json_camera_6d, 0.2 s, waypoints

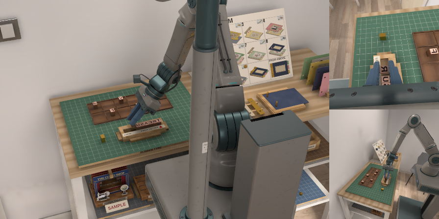R -118 37 1673, -60 75 28, -33 -56 76, 19. Base. Camera 1932, -1 -80 -60
{"arm": {"position": [-0.118, 0.037, 1.673], "rotation": [-0.724, -0.365, -0.585, -0.335, -0.556, 0.761], "gripper": 0.019}, "base": [0.000, 0.000, 0.000]}

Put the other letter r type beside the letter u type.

{"arm": {"position": [-0.116, 0.056, 1.689], "rotation": [-0.723, -0.364, -0.587, -0.337, -0.556, 0.760], "gripper": 0.000}, "base": [0.000, 0.000, -0.001]}
